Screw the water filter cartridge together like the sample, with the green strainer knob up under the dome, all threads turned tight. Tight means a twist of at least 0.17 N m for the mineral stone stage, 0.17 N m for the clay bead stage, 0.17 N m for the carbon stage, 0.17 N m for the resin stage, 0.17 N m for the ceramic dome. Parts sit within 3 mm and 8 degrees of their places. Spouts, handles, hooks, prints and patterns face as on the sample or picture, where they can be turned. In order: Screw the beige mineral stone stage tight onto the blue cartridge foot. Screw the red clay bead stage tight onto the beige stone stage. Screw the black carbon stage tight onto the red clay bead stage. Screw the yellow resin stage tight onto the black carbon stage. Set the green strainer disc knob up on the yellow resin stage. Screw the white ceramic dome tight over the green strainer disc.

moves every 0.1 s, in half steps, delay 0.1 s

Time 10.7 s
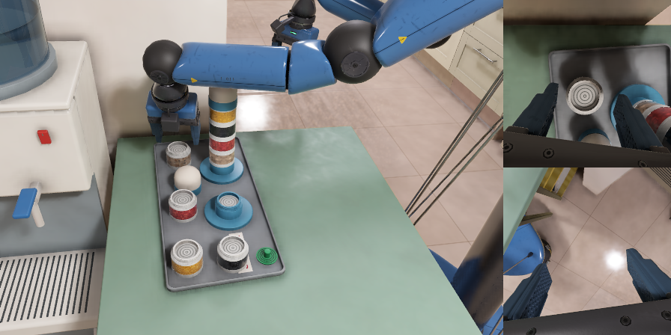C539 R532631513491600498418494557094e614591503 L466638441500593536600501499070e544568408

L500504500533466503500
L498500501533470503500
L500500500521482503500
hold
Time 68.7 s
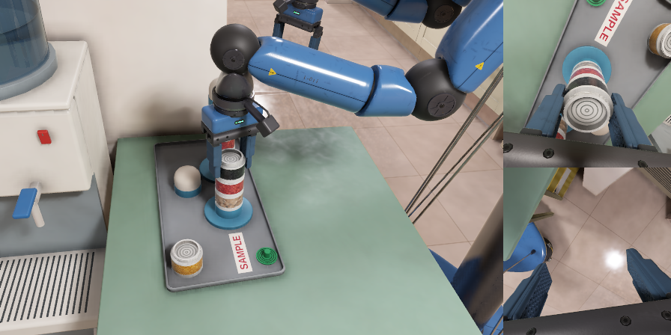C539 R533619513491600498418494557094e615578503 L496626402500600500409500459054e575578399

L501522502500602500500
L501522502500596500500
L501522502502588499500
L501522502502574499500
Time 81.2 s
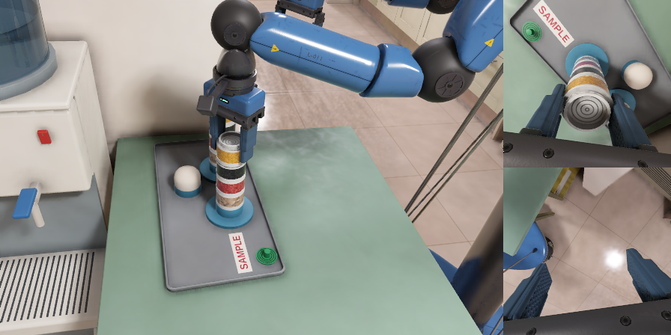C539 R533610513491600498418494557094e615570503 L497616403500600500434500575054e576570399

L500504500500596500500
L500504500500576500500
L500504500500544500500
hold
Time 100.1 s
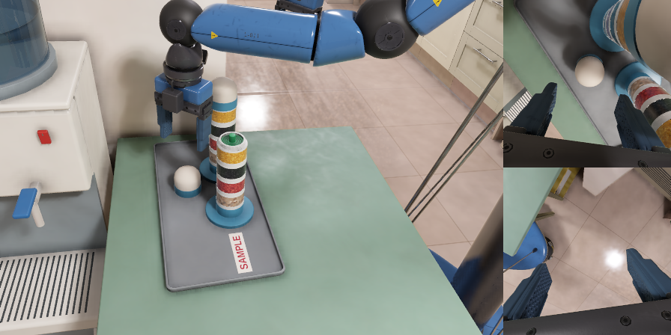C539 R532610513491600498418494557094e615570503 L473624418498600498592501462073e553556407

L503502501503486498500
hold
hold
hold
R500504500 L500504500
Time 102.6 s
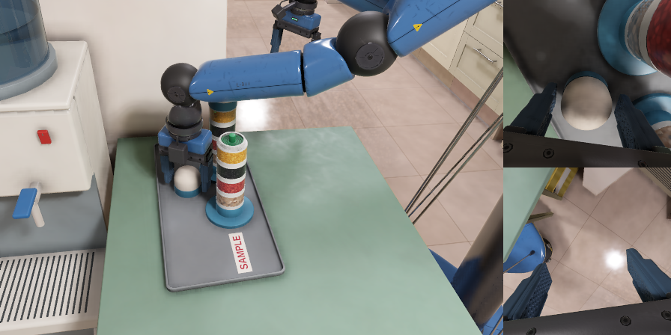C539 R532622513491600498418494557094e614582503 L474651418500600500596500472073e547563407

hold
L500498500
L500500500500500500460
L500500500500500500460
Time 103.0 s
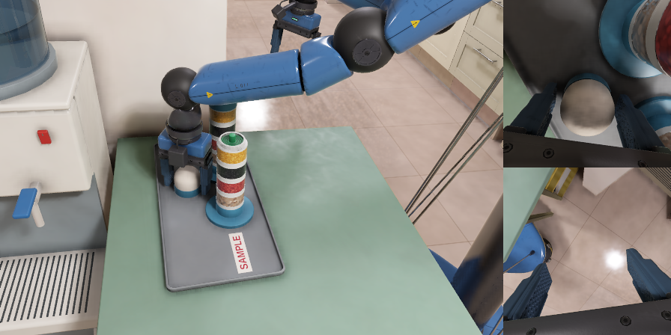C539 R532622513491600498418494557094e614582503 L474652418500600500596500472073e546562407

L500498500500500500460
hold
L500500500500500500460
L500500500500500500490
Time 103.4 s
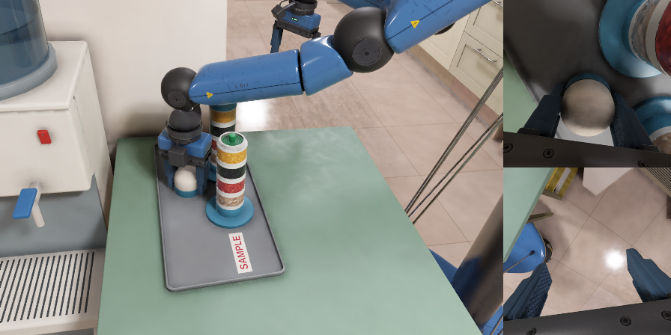C539 R532622513491600498418494557094e614582503 L474652418500600500596500472056e547562407

L500500500500500500490
L500500500500500500490
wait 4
R502496499 L502496499e503498501
R502482499e500482500 L502482499e503486501
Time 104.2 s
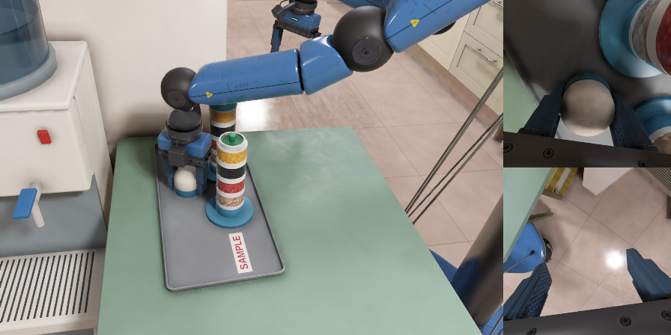C539 R532622513491600498418494557094e615582503 L474652418500600500596500472056e546562407

R500466500e500466500 L500464500e503470501
R501454502e498458501 L500450500e504464499
R503448501e498458501 L503446501e507466500
R502452499e500458500 L503452501e504464499
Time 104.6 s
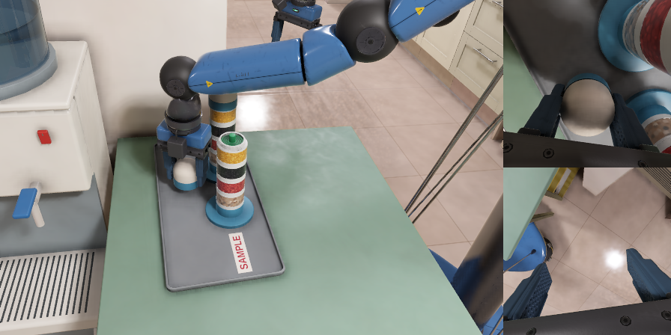C539 R532616513491600498418494557094e614576503 L474645418500600500596500472056e547557407

R500460500e500460500 L500460500e500458500
R500472500e502462499 L500470500e494454502
R500486500e503474501 L500486500e492466503
hold
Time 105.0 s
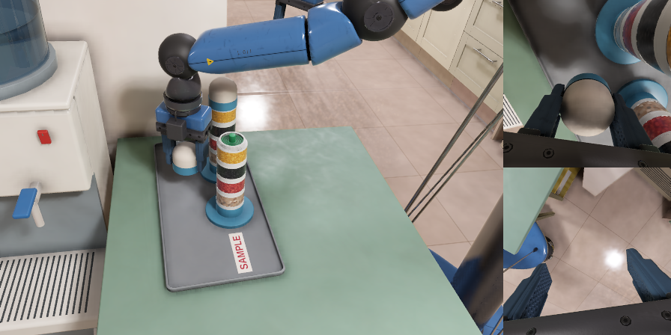C539 R532607513491600498418494557094e614567503 L474636418500600500596500472056e547548407

hold
hold
hold
L500482500500484500500
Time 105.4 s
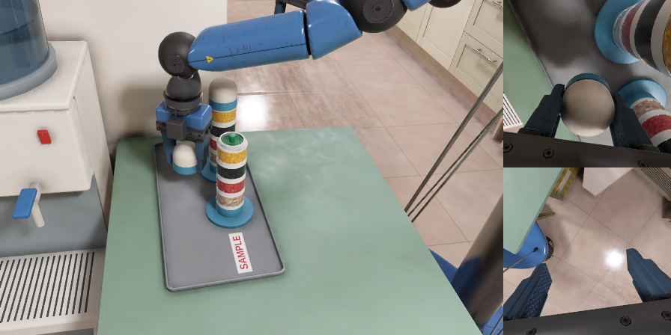C539 R532606513491600498418494557094e615566503 L474636418500600500596500472056e547546407

L500462500500464500500
L502436499500448500500
L502412499500438500500
L502398499500434500500
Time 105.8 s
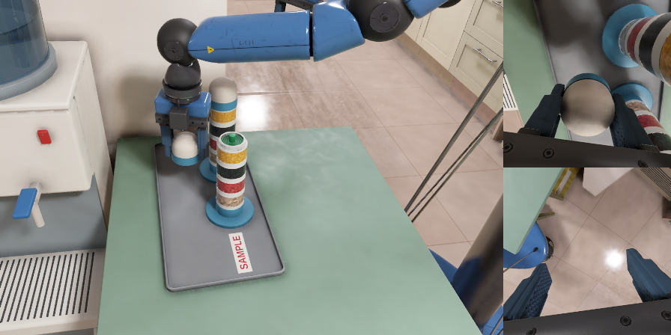C539 R532606513491600498418494557094e615566503 L474628418500600500600500496056e551550406

L506398498499432498500
L526410485499432498500
L547426469500434500500
L569458455502434499500
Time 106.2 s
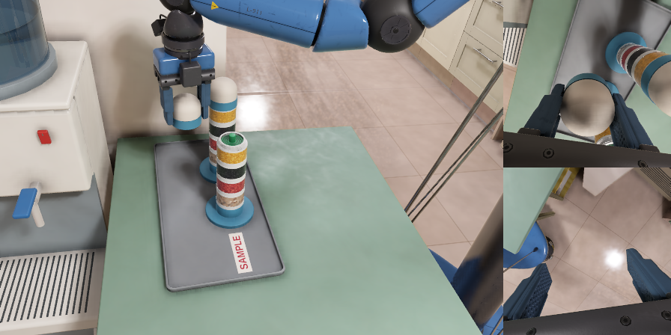C539 R532606513492600498418494557094e615566503 L478605415499600500586501552056e558556404

L581484448501432497500
L574502452499432498500
L557510463499434498500
L536514479499444498500
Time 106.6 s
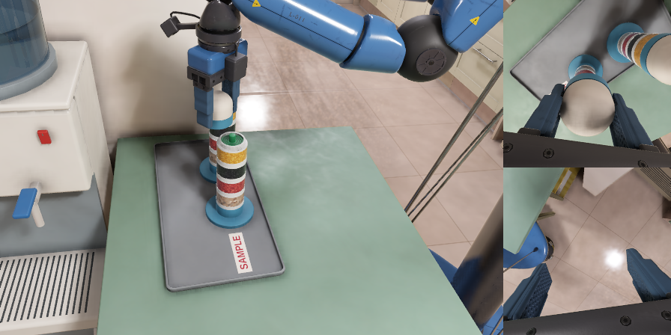C539 R533606513491600498418494557094e615566503 L492601406499600500554500584056e569563401

L518514488499458498500
L507508496500478500500
L502502499
L500498500500500500500
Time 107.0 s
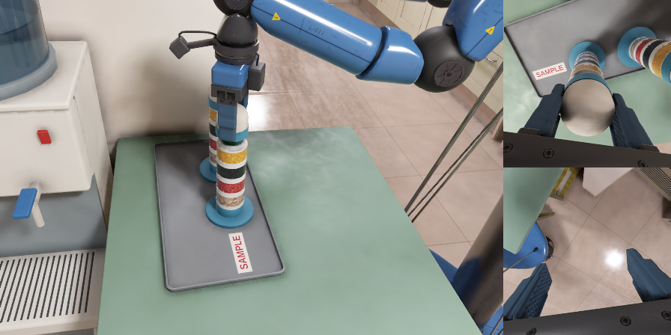C539 R532606513491600498418494557094e615566503 L497604403500600500525500597056e574565399

hold
hold
hold
L502504499
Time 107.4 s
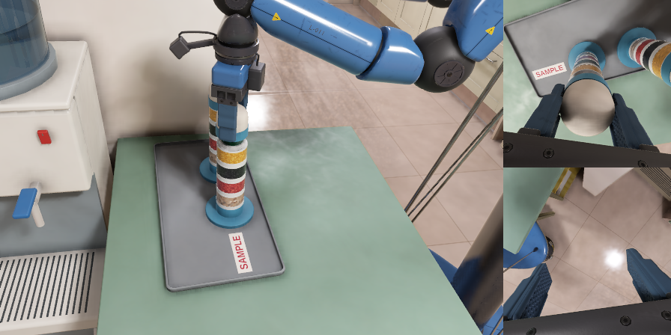C539 R532606513491600498418494557094e615566503 L497604403500600500525500597056e574565399

L503510498
L504514499
L503516501
L502516499
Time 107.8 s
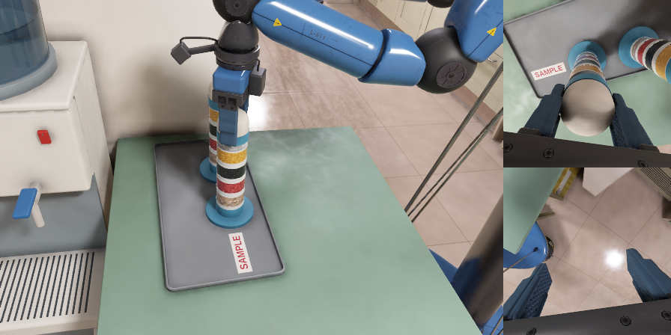C539 R532606513491600498418494557094e615566503 L497607403500600500525500597056e575566399

L502512499500506500500
L500506500500532500500
L500506500500562500500
L500506500500590500500
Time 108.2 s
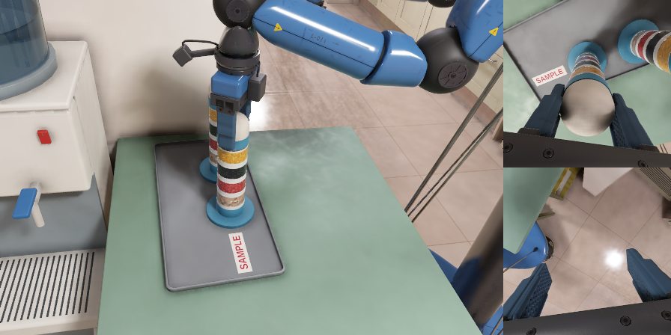C539 R533606513491600498418494557094e615566503 L497608403500600500547500588056e575566399

L499506498500608500500
L500506500500616500500
L500506500500618500500
L500506500500618500500
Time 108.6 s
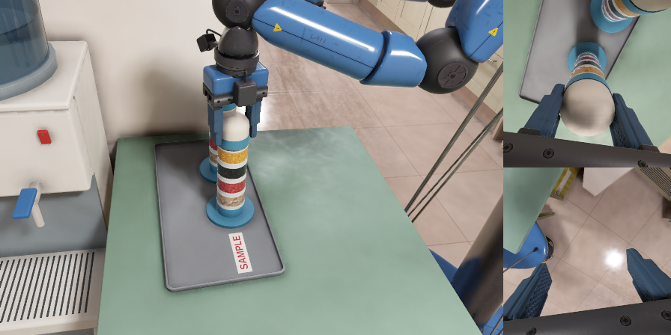C539 R533606513491600498418494557094e615566503 L497608403500600500594500533056e575566399

L500506500500616500500
L500506500500616500500
L500506500500618500500
L501506502500618500500
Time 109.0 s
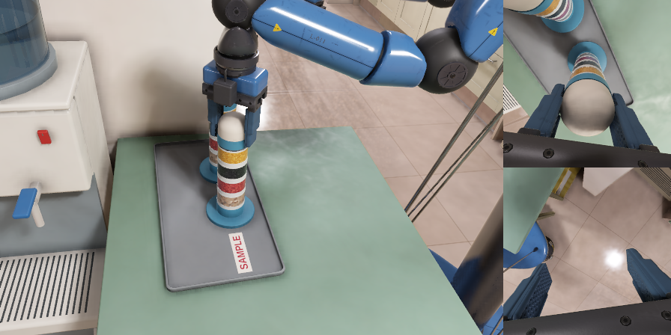C539 R533606513491600498418494557094e615566503 L497608403500600500579500438056e575566399

L501504502500616500500
L503504501500616500500
L503504501500616500500
L503504501500616500500
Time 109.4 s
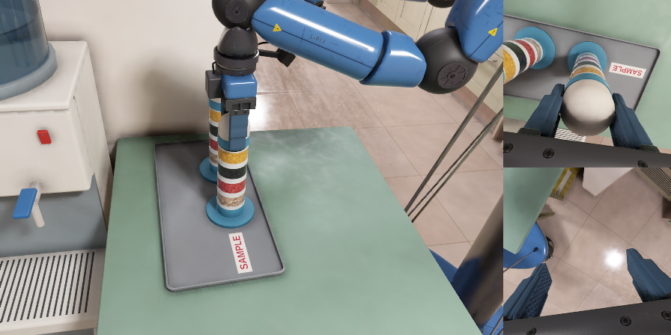C539 R532606513491600498418494557094e615566503 L497608403500600500513500401056e575566399

L503504501499616498500
L502504499499618498500
L502504499500618500500
L502504499500616500500
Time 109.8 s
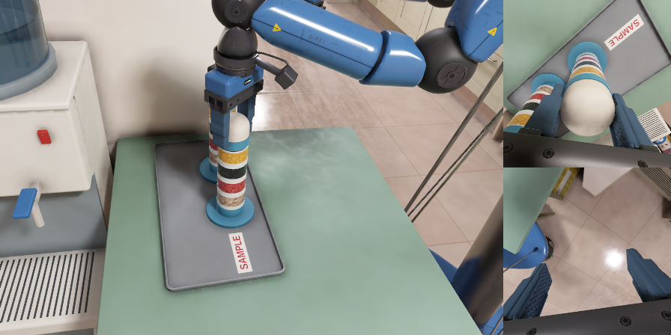C539 R533606513491600498418494557094e615566503 L497608403500600500431500428056e575566399

L502504499500616500500
L502504499500616500500
L502504499500618500500
L502504499498618501500
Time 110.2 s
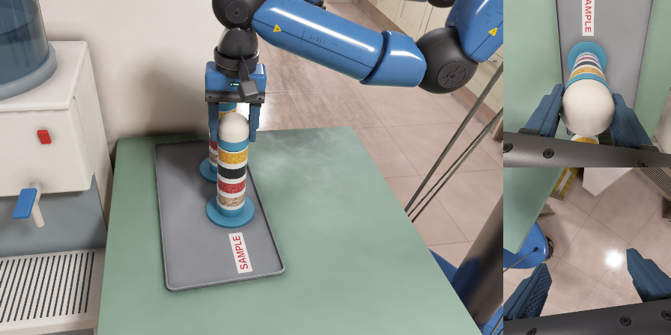C539 R533606513491600498418494557094e615566503 L497609403500600500400500507056e575566399

L502504499498616501500
L501504497500616500500
L501504497500614500500
L501504497500598500500
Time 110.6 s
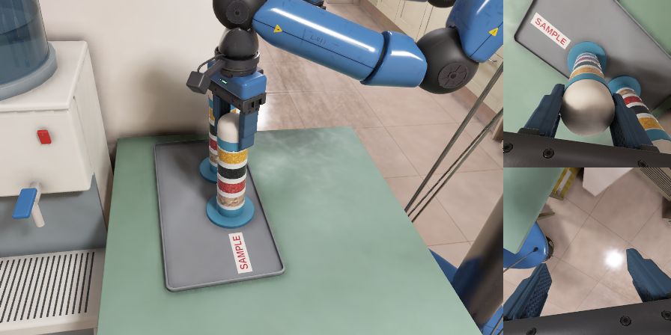C539 R533606513491600498418494557094e615566503 L497609403500600500442500582056e576566399

L502502499498574501500
L500502500498542501500
hold
L499502498500502500500
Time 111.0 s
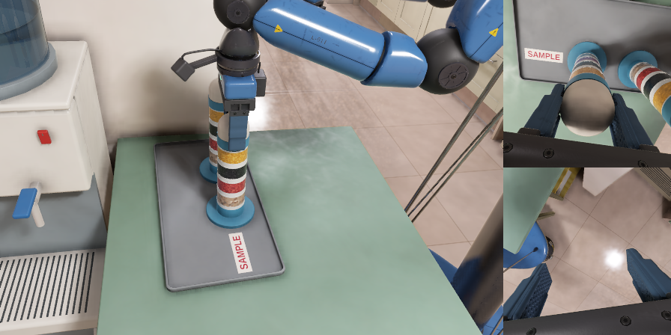C539 R533606513491600498418494557094e615566503 L497609403500600500484500599056e576566399

hold
L500500500
hold
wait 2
R500500500 L500498500
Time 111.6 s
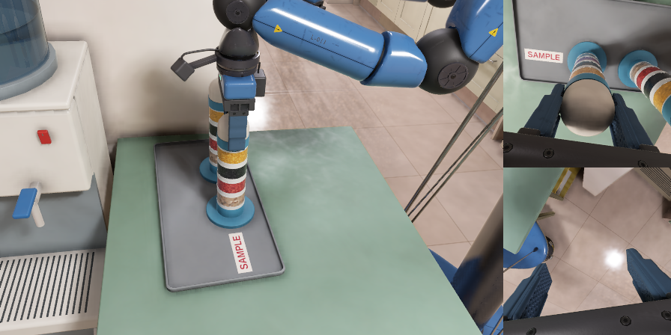C539 R532606513491600498418494557094e615566503 L497609403500600500485500599056e576566399

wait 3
L500498500500500500512
L500500500
hold
hold
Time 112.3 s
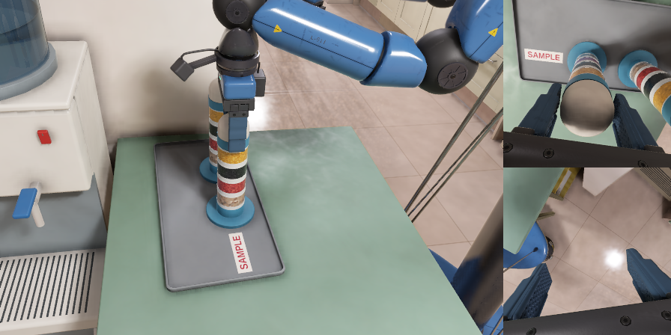C539 R532606513491600498418494557094e615566503 L497609403500600500485500599068e576566399

hold
L502500499500482500500
L502502499500450500500
L500502500500424500500
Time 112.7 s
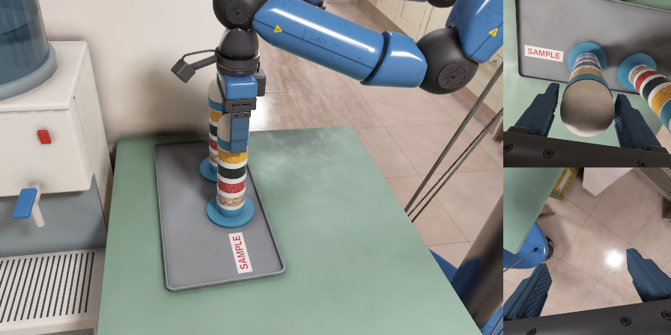C539 R532606513491600498418494557094e615566503 L497609403500600500474500596068e576566399

L500500500500406500500
L500500500500398500500
L500500500500396500500
L500500500500394500500
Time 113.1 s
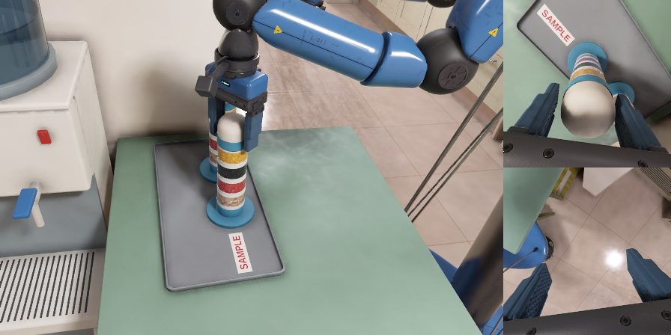C539 R532606513491600498418494557094e615566503 L497609403500600500411500546068e576566399

L500498500500394500500
L500498500500396500500
L500498500500396500500
L502500499500396500500
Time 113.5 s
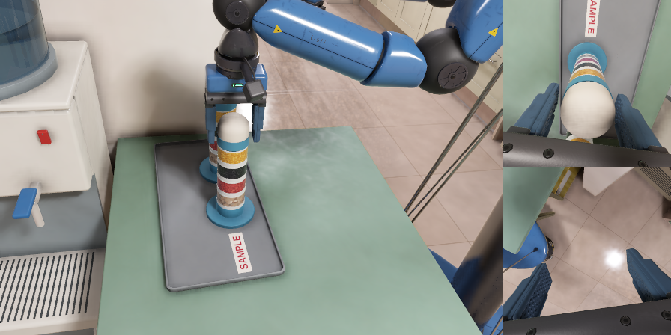C539 R532606513491600498418494557094e615566503 L497609403500600500405500468068e576566399

L502500499500394500500
L500498500500394500500
L500498500500396500500
L500500500500396500500
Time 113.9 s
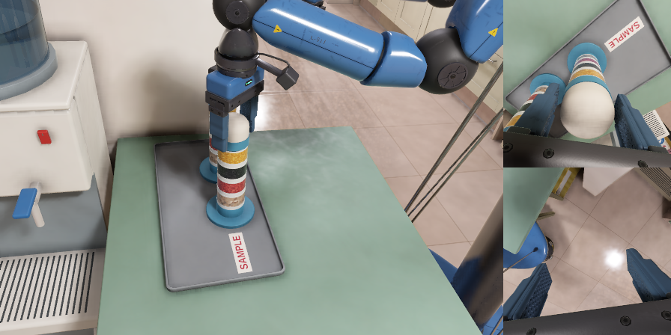C539 R532606513491600498418494557094e615566503 L497609403500600500458500409068e576566399

L500500500500394500500
L500498500500396500500
L500498500500396500500
L500498500501396502500
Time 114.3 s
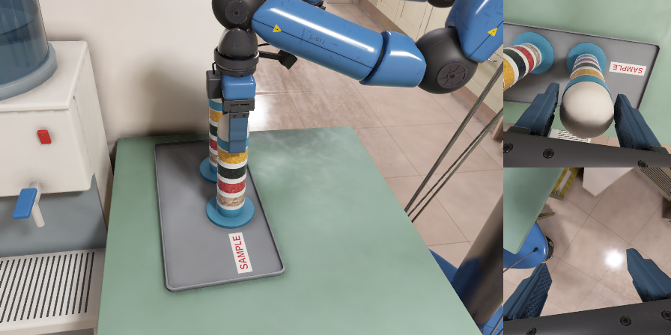C539 R532606513491600498418494557094e615566503 L497609403500600500537499407068e575566399

L502500499501396502500
L502500499500404500500
L500498500500416500500
L500498500500444500500
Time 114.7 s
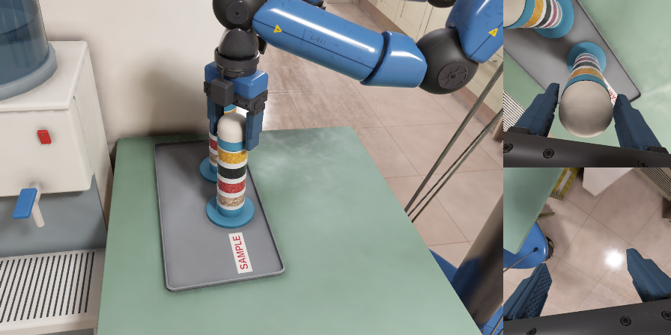C539 R532606513491600498418494557094e615566503 L497609403500600500589500455068e576566399

L500500500500476500500
hold
L500500500500500500460
L500498500500502500460
L500498500500502500460
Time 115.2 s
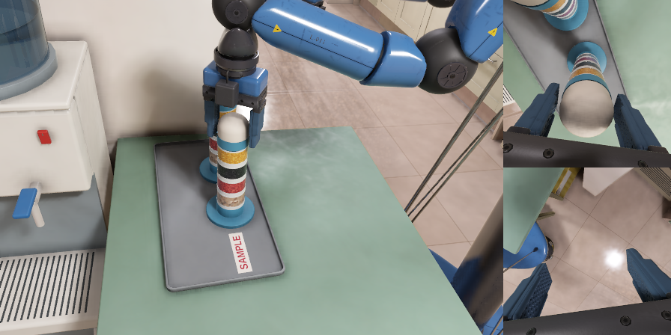C539 R532606513491600498418494557094e615566503 L497609403500600500594500465068e575566399

hold
L501500502500500500460
L503500501500500500490
L502500499500500500490
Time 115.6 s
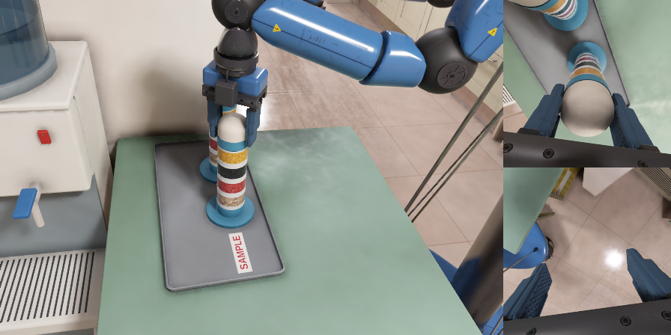C539 R532606513491600498418494557094e615566503 L497609403500600500593500464056e575566399

L500502500502518499490
L500502500500544500500
L503504501500572500500
L503504501500592500500
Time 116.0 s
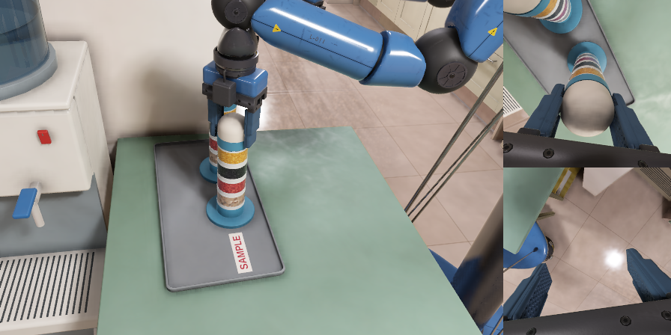C539 R532606513491600498418494557094e615566503 L497609403500600500583500444056e575566399

L500506500500600500500
L500508500502604499500
L502508499502604499500
L503510501500604500500
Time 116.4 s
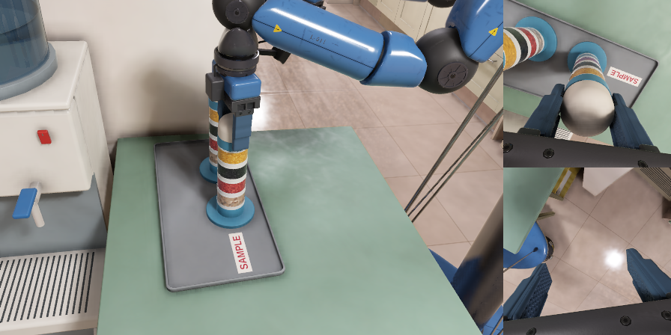C539 R533606513491600498418494557094e615566503 L497609403500600500521500402056e575566399

L503512501499604498500
L502514499499604498500
L502514499499602498500
L502516499499604498500
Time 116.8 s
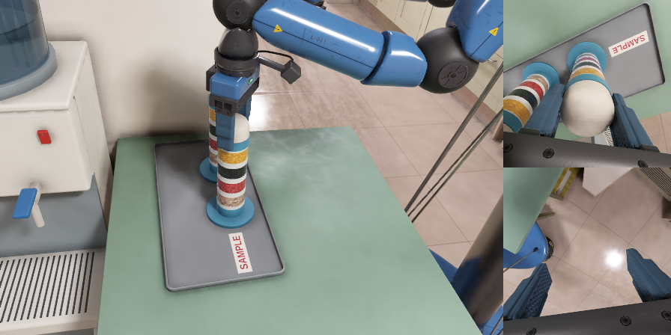C539 R533606513491600498418494557094e615566503 L497609403499600500445500416056e575566399

L502518499499604498500
L502518499499604498500
L502520499499604498500
L501522497499604498500
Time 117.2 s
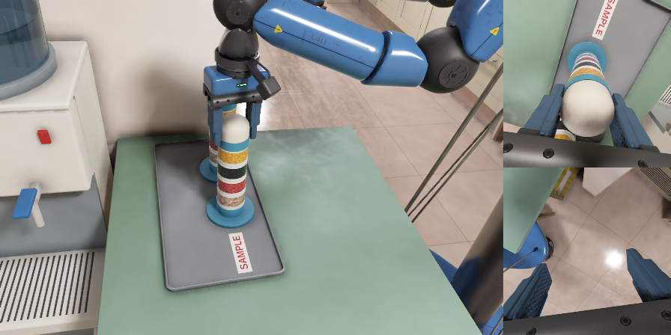C539 R533606513491600498418494557094e615566503 L497609403499600500402499480056e575566399

L501522497499598498500
L501522497499586498500
L501522497499572498500
L501522497500558500500
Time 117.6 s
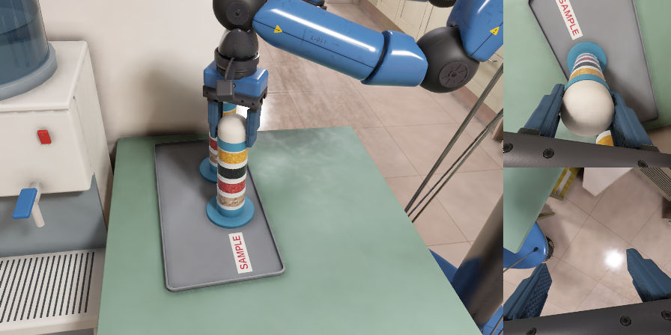C539 R533606513491600498418494557094e615566503 L497609403500600500412500547056e575566399

L502522499500540500500
L502522499499520498500
hold
hold
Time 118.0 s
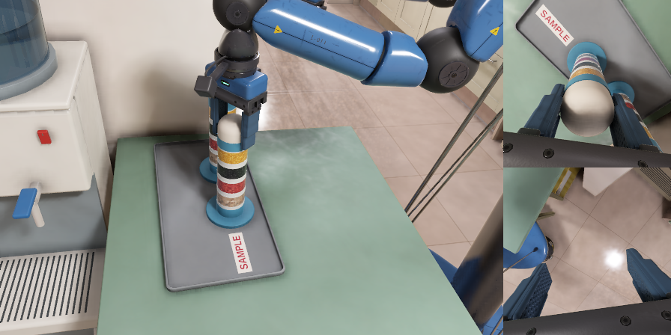C539 R533606513491600498418494557094e615566503 L497609403500600500423499564056e575566399

L502512499
L502504499500506500517
L501502497
hold
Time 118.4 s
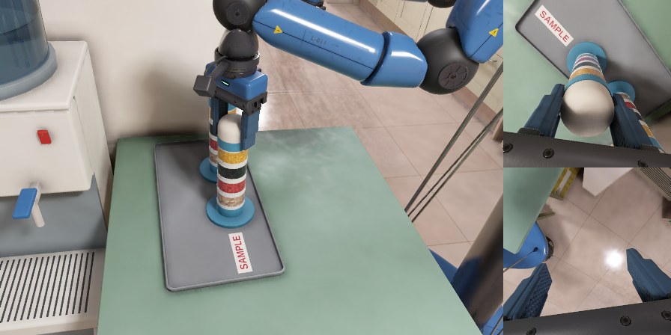C539 R532606513491600498418494557094e615566503 L497609403500600501425499566066e576566399

hold
L501496502498500501500
L498486501497500509500
L496470501497500521500
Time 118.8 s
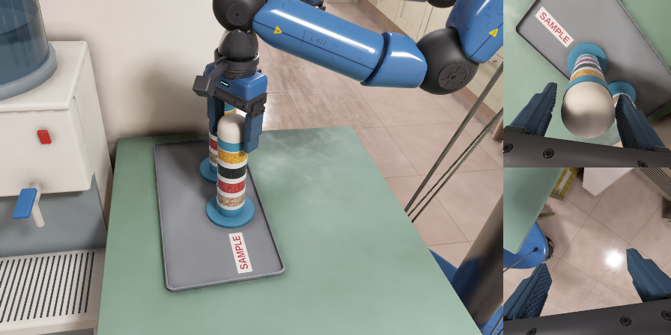C539 R532606513491600498418494557094e614566503 L497609403499600500425499566073e576566399

L502450503495500529500
L513434506492500536500
L539444515493500538500
L561464527493500538521
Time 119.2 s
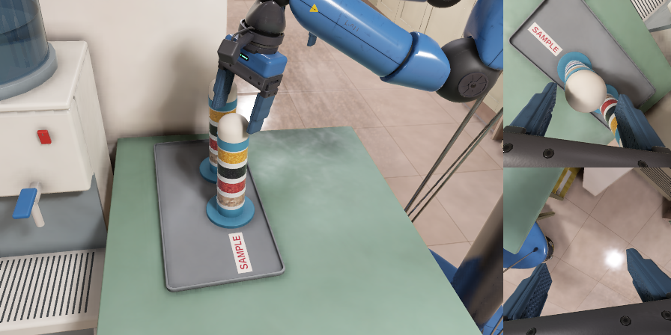C539 R532606513492600498418494557094e615566503 L499597404475597495427484566073e585569400

L571480532493500538500
L571490532493500538500
L560496526493500538500
L545496518493500538500
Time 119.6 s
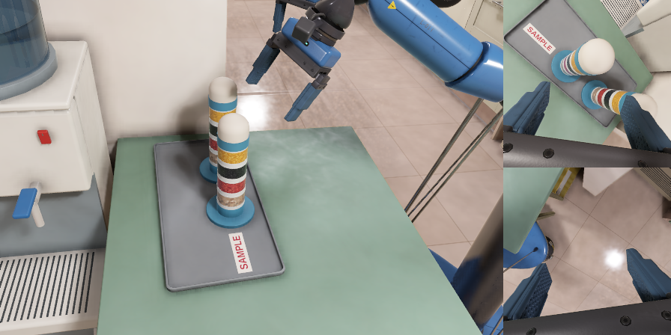C539 R533606513491600498418494557094e615566503 L515593411445583490435465568094e619572395

L530496514495500532500
L517496508497502525500
L506498506499502513500
L501500502499500503500
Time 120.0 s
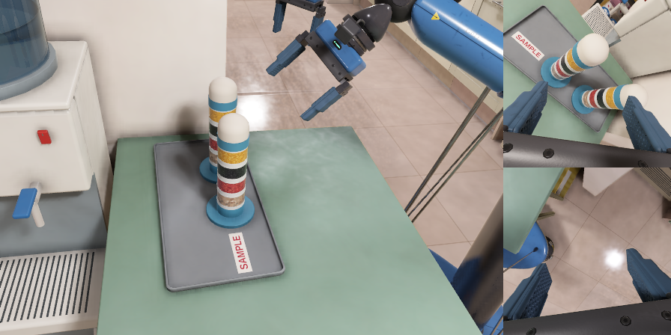C539 R533606513491600498418494557094e615566503 L520592413431571488443456569094e631570388

hold
L500502500500500500500
hold
hold
